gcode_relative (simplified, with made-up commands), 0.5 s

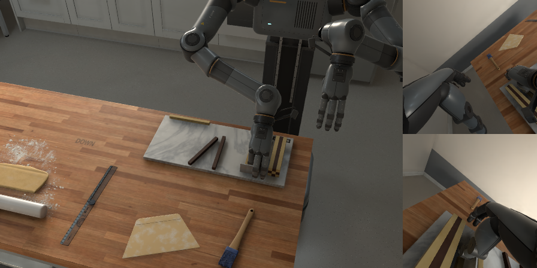R 664 0 955, 17 0 -98, 98 -1 17, 59, tips 17 9 124, 27 85 124, 6 85 124, -13 41 66. L 605 155 1171, 0 0 -100, -100 0 0, 96, tips 17 13 122, 29 -106 123, 6 -107 125, -18 -107 121. Base. Camera 1592 79 1979, -69 -20 -69, -27 96 -2

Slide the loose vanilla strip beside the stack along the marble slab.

T1 G91 G1 X3.8 Y-0.8 Z18.8 A0.0 B0.0 C0.0 S63.1
T1 M100 (thumb) -0.4 -1.0 0.0
